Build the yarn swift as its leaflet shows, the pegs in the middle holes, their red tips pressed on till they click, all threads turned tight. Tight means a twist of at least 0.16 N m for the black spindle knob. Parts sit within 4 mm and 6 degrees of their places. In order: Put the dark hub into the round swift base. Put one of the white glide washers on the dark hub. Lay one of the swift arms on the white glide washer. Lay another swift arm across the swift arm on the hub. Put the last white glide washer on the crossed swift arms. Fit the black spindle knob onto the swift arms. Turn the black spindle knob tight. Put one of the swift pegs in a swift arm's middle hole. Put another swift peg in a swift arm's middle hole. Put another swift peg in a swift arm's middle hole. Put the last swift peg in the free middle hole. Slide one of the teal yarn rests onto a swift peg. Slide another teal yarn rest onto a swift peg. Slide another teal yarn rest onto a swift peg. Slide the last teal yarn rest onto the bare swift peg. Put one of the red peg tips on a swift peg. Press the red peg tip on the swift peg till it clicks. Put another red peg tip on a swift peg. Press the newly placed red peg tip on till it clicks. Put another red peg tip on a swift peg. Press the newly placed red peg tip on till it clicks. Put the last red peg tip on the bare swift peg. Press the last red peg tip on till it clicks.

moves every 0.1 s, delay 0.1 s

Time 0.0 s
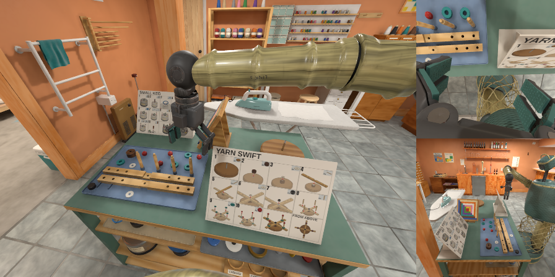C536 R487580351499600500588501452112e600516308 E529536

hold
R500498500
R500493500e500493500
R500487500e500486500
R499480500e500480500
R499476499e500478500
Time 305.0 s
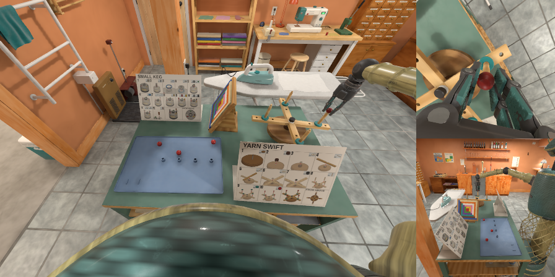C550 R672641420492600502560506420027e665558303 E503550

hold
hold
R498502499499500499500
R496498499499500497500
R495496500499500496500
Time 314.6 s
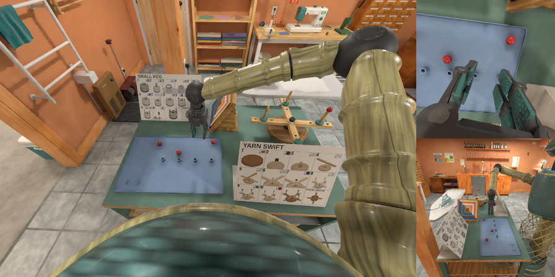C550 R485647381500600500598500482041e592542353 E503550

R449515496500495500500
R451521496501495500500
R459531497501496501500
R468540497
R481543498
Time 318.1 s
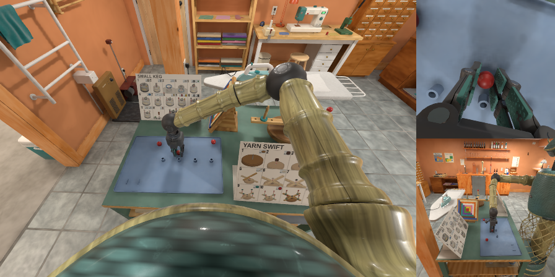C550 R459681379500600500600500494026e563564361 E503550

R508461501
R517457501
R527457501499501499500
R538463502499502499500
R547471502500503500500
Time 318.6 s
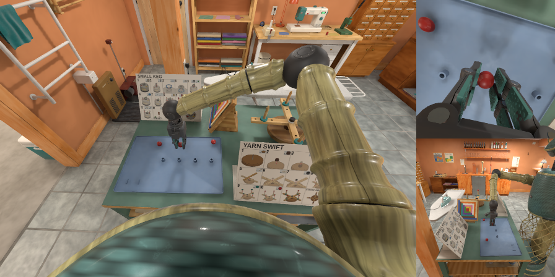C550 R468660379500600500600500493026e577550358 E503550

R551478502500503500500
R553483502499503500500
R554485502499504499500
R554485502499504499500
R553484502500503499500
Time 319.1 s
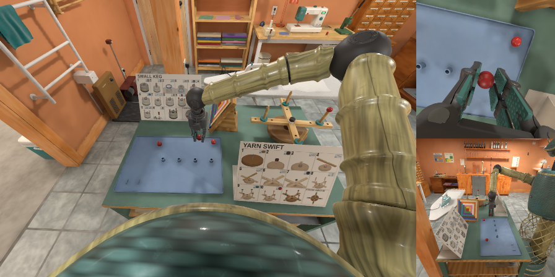C550 R496650380499600500599501486026e604541348 E503550

R552484504500503500500
R552484506499504500500
R553484508499504499500
R551484510500504499500e540497474
R550484513500504499500
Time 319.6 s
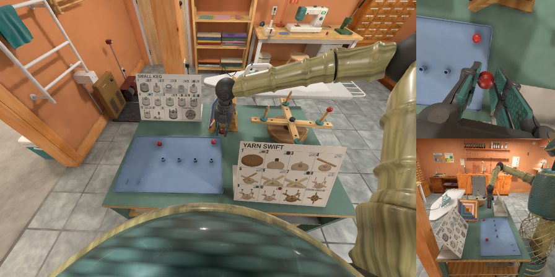C550 R524641383499600500598501480026e628538335 E503550

R550483517500504500500
R549484519500504500500
R548484522500504499500
R546483525500504499500
R544484528500503499500
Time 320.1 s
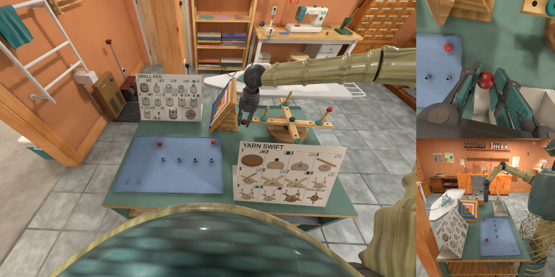C550 R551632393499600500596501473026e643537322 E503550

R542485531500503499500
R541484534500504499500
R539484535500504500500
R537484537501503500500
R534485538501503499500
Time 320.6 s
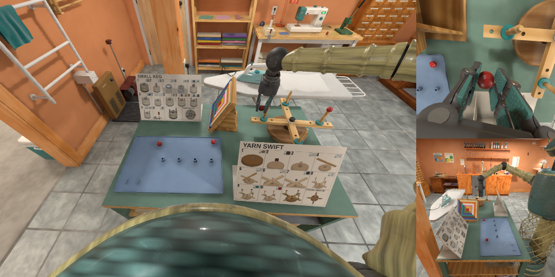C550 R574624411499600499594501466026e646538319 E503550

R529489536
R523495531501502499500
R516507522
R510517513
R504521506
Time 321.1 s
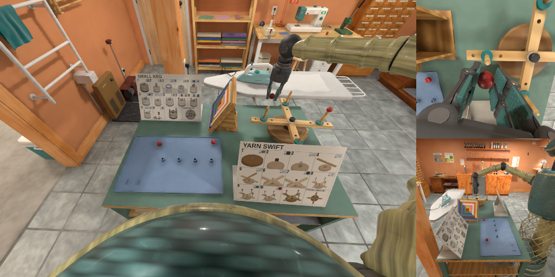C550 R588622426499600500593501463026e643541323 E503550

R500518502500500500500
R498509500
hold
R499499499
hold
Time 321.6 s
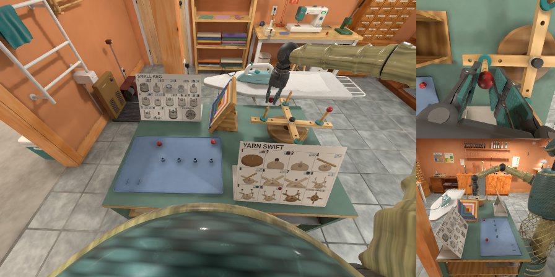C550 R588628428499600500593501463026e643543324 E503550

hold
R499502500502500499500
R499504499504500499500
R498506498507500498500
R498506498508500497500
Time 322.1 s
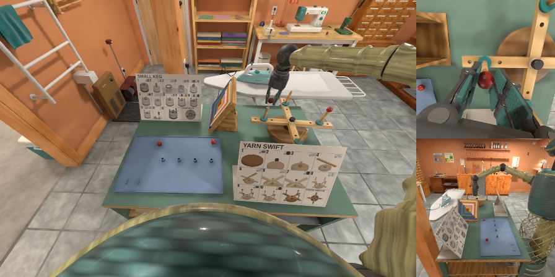C550 R588630427501600506593501463026e644542322 E503550

R499506498508500497500
R499507499507500498500
R499508499504500499500
R499507499
R499506500
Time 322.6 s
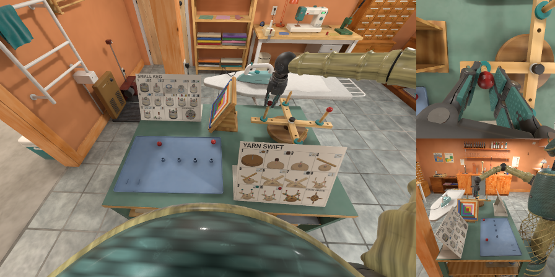C550 R588634427505599515593501463026e646542321 E503550

R499504500500500499500
R497504500500500498500
R495505500500500497500
R495506500500500496500
R496505500500500496500
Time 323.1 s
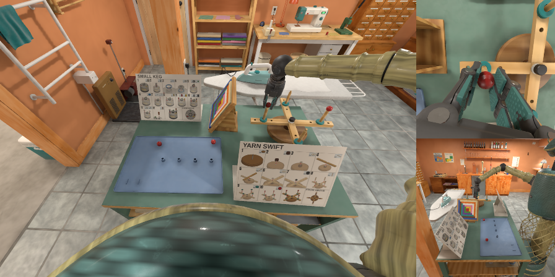C550 R586637427509598515593498463026e644542323 E503550

R498503500
hold
hold
R501498500500500501500
R502496500500500502500
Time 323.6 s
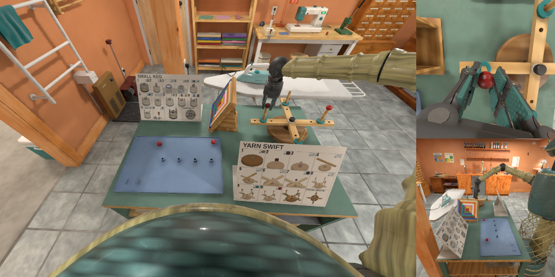C550 R586637427510598515593496463026e643542323 E503550

R503494499500500503500
R503494499500500503500
R503495500500500503500
R501495500
R500492500
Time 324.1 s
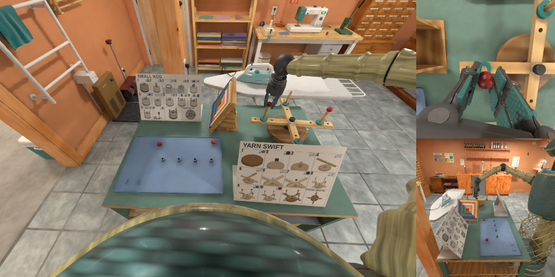C550 R587634427505599515593501463026e646542321 E503550

R499488500
R499487499
R499489499
R500494500
hold
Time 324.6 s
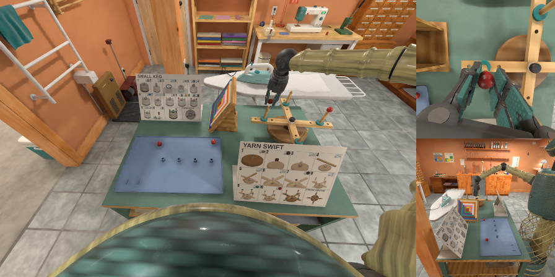C550 R588629427505599515593501463026e646540320 E503550

hold
R499499500
hold
hold
R499499500
hold
R499499499
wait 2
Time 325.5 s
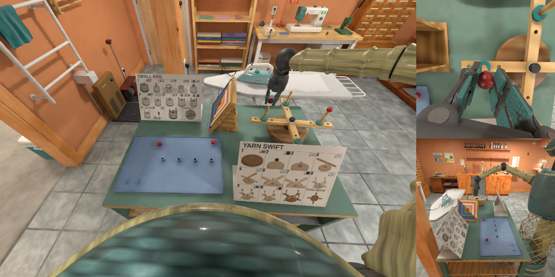C550 R587629427505599515593501463026e646540320 E503550

hold
R499501500498500500500
R499503501496500499500
R499504501492500498500
R500505501490500497500
R500505501490500497500
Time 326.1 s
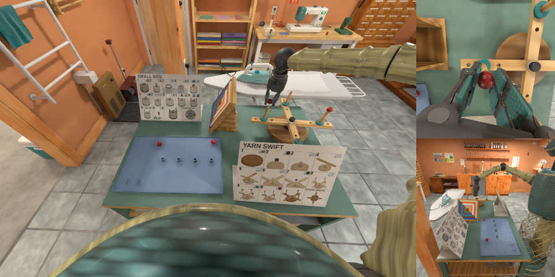C550 R587630427507600507593496464026e642541324 E503550

R500506501492500498500
R500506501495500499500
R499506500498500499500
R500506499
R499505499
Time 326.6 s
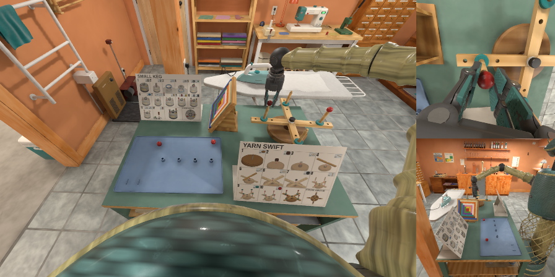C550 R587634427510599496593490464026e638542328 E503550

R498504500500500498500
R496505500500500497500
R495506500500500497500
R495505500500500497500
R497503500
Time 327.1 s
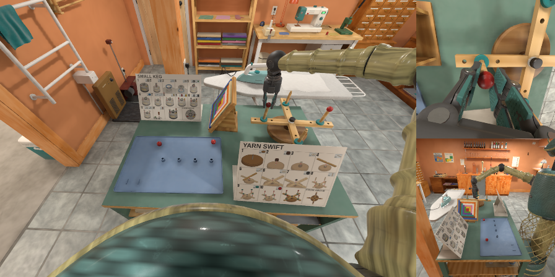C550 R586637427513599496592486464026e635542331 E503550

hold
hold
R500499500
hold
R499502500500500499500
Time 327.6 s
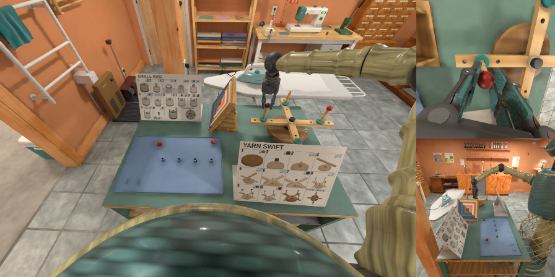C550 R586637428514599496592485464026e635542331 E503550

R499505500
R498507500
R498507500500500499500
hold
hold
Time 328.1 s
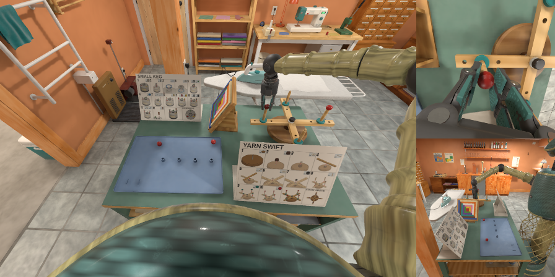C550 R585640428516599496592484464026e634543332 E503550

hold
R502500498500500501500
R503497497500500503500
R503495496500500503500
R503494496500500503500
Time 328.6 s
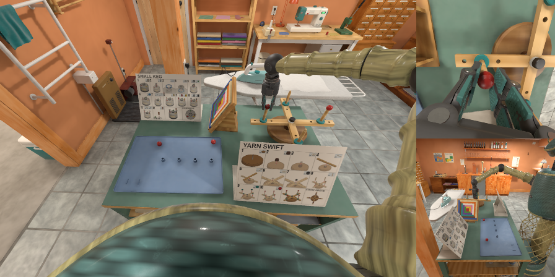C550 R586639427513599497592486464026e636543330 E503550

R502493496500500503500
R502494497500500503515
R501496498
hold
hold
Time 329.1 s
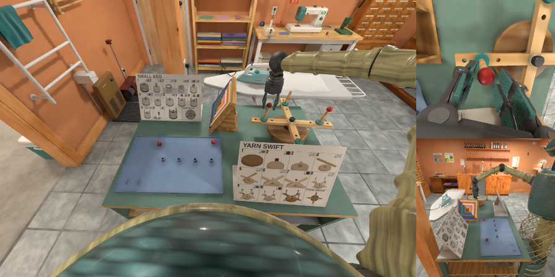C550 R587636425510599497593490464041e639543328 E503550

hold
hold
hold
hold
R500496500501500502500
R499491500501500503500
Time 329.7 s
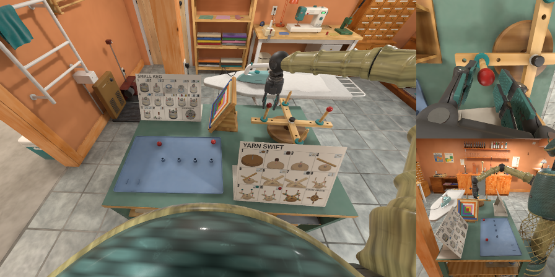C550 R587636425509600497593490464041e639543327 E503550

R500487499502500505500
R499487500502500506500
R501490503502500505500
R502494505501500504500
hold
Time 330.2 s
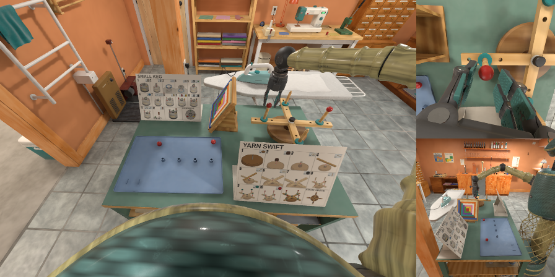C550 R588631426501600500593500464041e643543324 E503550

hold
hold
R499499500500500500460
hold
hold
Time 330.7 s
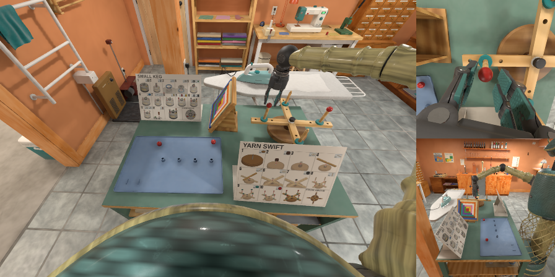C550 R588630427499600500593501464020e643543324 E503550

hold
hold
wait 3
R499503500
R498506500500500499500
R496508500500500497500
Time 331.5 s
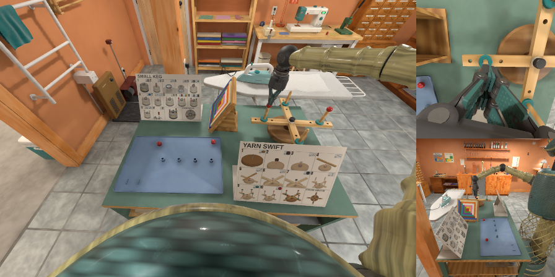C550 R588631427499600500593501464000e643544324 E503550

R494508500500500495500
R494508500500500496500
R496507499500500498500
R498507499500500499500
R499510500500500499500
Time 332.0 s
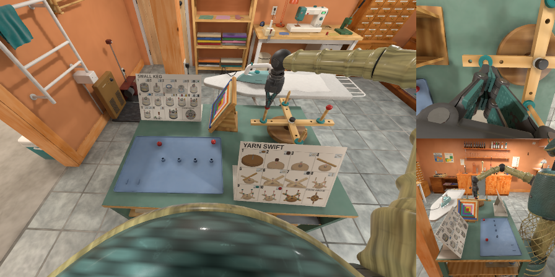C550 R586635427505600500593496464000e640543327 E503550

R499512500
R499511500499500499500
R500510499
R501509500500500499500
hold
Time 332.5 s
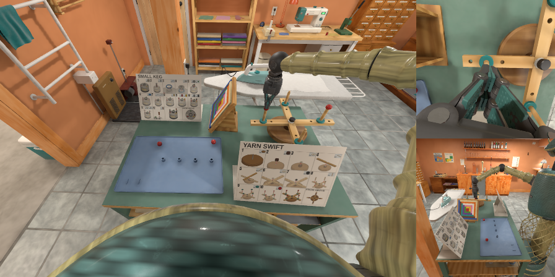C550 R585637427506600500593494464000e639544328 E503550

hold
R502505499
R502502499499500501500
R503499499
R502497500
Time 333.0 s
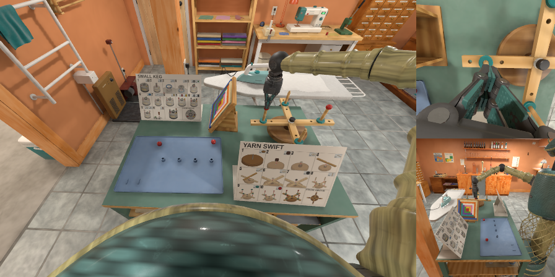C550 R585636427506600500593495464000e640543327 E503550

R502494500500500502500
R502492500500500503500
R505491499500500504500
R506492499500500504500
hold
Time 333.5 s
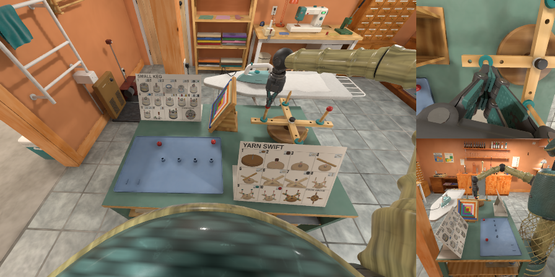C550 R587633427501600500593499464000e643544325 E503550

R501498500500500501500
hold
hold
hold
hold
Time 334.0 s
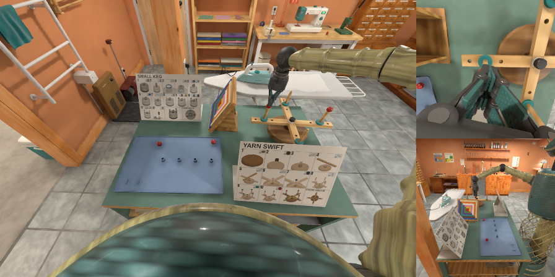C550 R588632427499600500593501464000e643544324 E503550

hold
R499492500
R497482499
R493470498
R486462497
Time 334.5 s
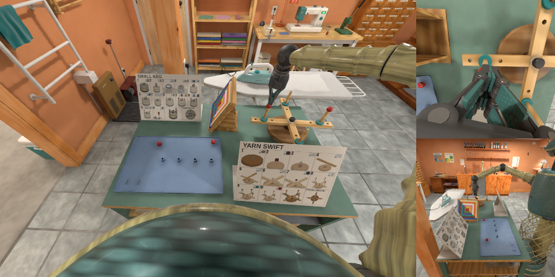C550 R587627427499600500593501464000e643541323 E503550

R474461495
R462467493500500500540
R452478491500499500540
R446487490500499500540e481491513
R445494489
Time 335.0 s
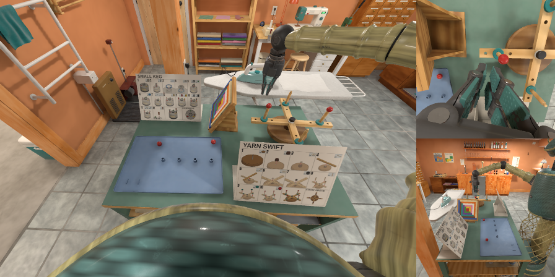C550 R569611423499600501594501465035e636532326 E503550

R445497489500499500500
R444496489
R443496488500499500500
R444497489
R444498489500499500500
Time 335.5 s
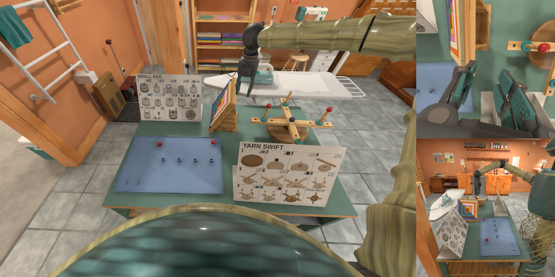C550 R539609417500600501594500466041e622528335 E503550

R445500489499498501500
R445502489
R445504489500499500500
R445506489
R444508489500499500500
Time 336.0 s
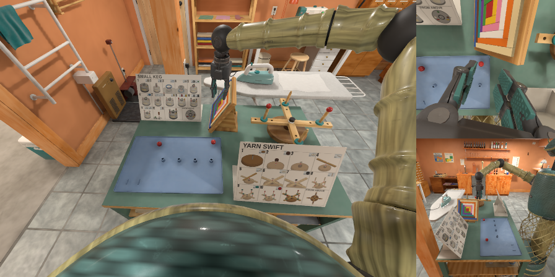C550 R510610411500600500595500468041e602526344 E503550

R446511489500498501500
R447514489
R448517489
R448519490501499500500
R449521490
